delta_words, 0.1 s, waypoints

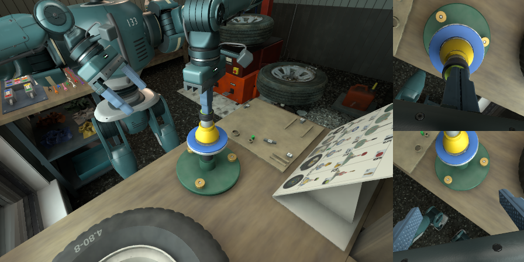R -174 235 418, 54 84 -2, -5 1 -100, 110. L 11 269 396, 1 100 -1, -55 -1 -84, 0. Base. Camera 526, -4 66 75, 100 6 0

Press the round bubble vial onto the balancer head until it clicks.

R near 1 tipaway 0 L down 2 near 1 tipaway 0 open 5 B499501500
